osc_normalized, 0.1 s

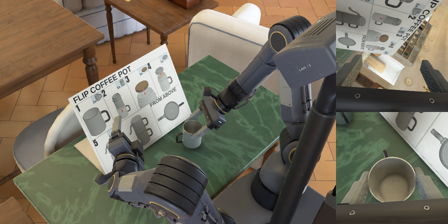R 404 -108 83, 36 62 -69, 86 -51 0, 69. L 430 149 244, 74 -65 -17, 43 27 86, 94. Camera -210 614 1121, 50 -49 -71, -70 -72 1

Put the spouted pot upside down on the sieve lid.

[0.038, 0.039, 0.074, 0.097, 0.055, -0.062, -0.07, 0.047, -0.039, -0.012, 0.000, 0.000, 0.000, -0.71]
